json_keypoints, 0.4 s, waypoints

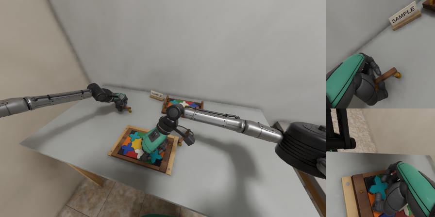R 357 74 19, 0 -1 -100, -58 82 -1, 17, tips 17 24 107, 17 67 109, 6 45 63, -10 43 56, -22 42 51. L 636 312 27, 7 -1 -100, -99 12 -7, 6, tips 17 -31 107, 18 -61 108, 6 -43 74, -10 -40 66, -22 -39 60. Base. Head 6 33. Camera 152 9 466, 75 9 -66, 10 -99 -1
{"right": {"points": [357.1, 74.4, 138.6, 367.9, 58.5, 18.8, 346.6, 88.5, 18.5], "thumb": [17.0, 24.1, 107.4], "index": [17.1, 67.3, 108.7], "middle": [6.4, 44.6, 62.9], "ring": [-10.2, 43.4, 55.8], "little": [-21.9, 41.6, 51.0]}, "left": {"points": [627.1, 312.3, 147.1, 623.1, 313.1, 26.5, 648.8, 310.0, 28.4], "thumb": [17.1, -31.3, 106.6], "index": [18.3, -61.4, 108.0], "middle": [5.6, -43.1, 74.1], "ring": [-10.1, -40.4, 66.3], "little": [-21.6, -39.0, 60.1]}, "base": [0.0, 0.0, 0.000], "head": [0.105, 0.574]}

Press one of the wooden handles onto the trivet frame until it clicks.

{"right": {"points": [358.0, 72.7, 154.3, 370.9, 53.4, 34.4, 345.2, 90.2, 34.1], "thumb": [16.0, 19.4, 106.4], "index": [16.1, 74.1, 107.6], "middle": [6.3, 44.6, 68.9], "ring": [-10.3, 41.4, 60.8], "little": [-21.9, 40.6, 54.0]}, "left": {"points": [627.1, 312.1, 147.2, 625.8, 312.6, 26.7, 645.9, 310.2, 28.2], "thumb": [17.7, -36.2, 106.7], "index": [18.5, -57.9, 108.1], "middle": [5.6, -43.3, 74.4], "ring": [-10.5, -40.5, 65.9], "little": [-21.3, -39.1, 60.2]}, "base": [0.0, 0.2, 0.000], "head": [0.104, 0.575]}
